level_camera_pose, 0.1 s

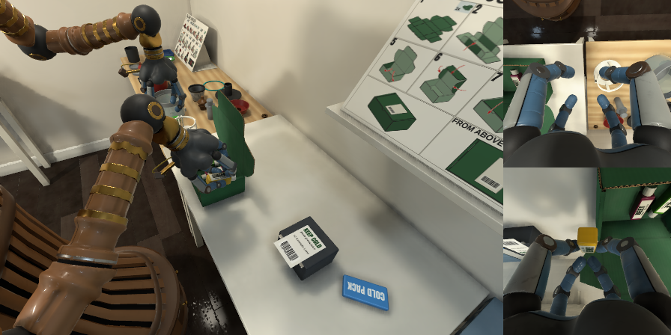R -62 496 486, 52 82 24, 26 -42 87, 23, tips 0 -29 178, 29 4 178, 0 14 171, -15 0 171. L -310 475 820, 0 100 0, -96 0 29, 70, tips 0 45 179, 45 0 179, 0 -45 179, -44 0 179. Base. Camera 651, 2 70 72, 100 -3 0
R484624371552582524526458587023t500500500i500500500m500500500r500500500 L422619455500600500404500529070t500500500i500500500m500500500r500500500 B500500500

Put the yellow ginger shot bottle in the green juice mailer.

R478624381553583518531462587008t499512494i486486493 Li500501500m500500499r500501500
